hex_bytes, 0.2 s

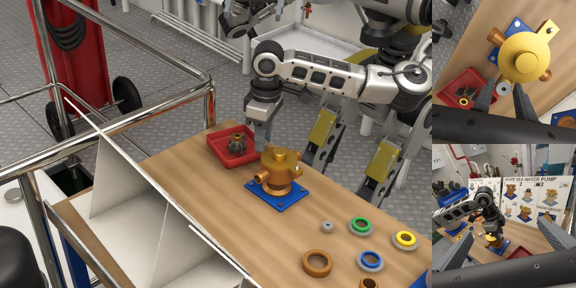R 82 438 1118, -18 29 -94, -98 1 20, 110. L 102 663 915, 0 100 0, -43 0 -90, 33. Base. Camera 777, 0 59 81, 100 1 0

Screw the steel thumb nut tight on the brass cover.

8008008008008008000008008008007FF7FF7AAB44800800800
